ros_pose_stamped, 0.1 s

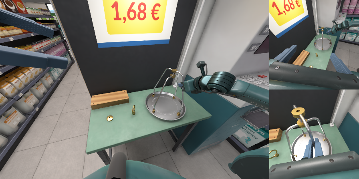R 502 -346 230, 80 2 -59, 11 -99 13, 7. L 343 129 487, 57 -69 -45, -82 -46 -34, 110. Base. Camera 115 -13 528, 78 -11 -61, -14 -99 0
right_pose: {position: {x: 0.5018, y: -0.3462, z: 0.2302}, orientation: {x: 0.889, y: 0.079, z: 0.449, w: 0.031}}
right_gripper: {position: 0.0069}
left_pose: {position: {x: 0.3428, y: 0.1286, z: 0.4868}, orientation: {x: 0.686, y: -0.504, z: 0.509, w: 0.129}}
left_gripper: {position: 0.1100}
base: {forward: 0.0000, left: 0.0000, turn_left: 0.000}

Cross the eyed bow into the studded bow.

right_pose: {position: {x: 0.5016, y: -0.3461, z: 0.2292}, orientation: {x: 0.889, y: 0.079, z: 0.450, w: 0.031}}
right_gripper: {position: 0.0000}
left_pose: {position: {x: 0.3427, y: 0.1287, z: 0.4869}, orientation: {x: 0.686, y: -0.504, z: 0.509, w: 0.128}}
base: {forward: 0.0000, left: -0.0001, turn_left: 0.000}
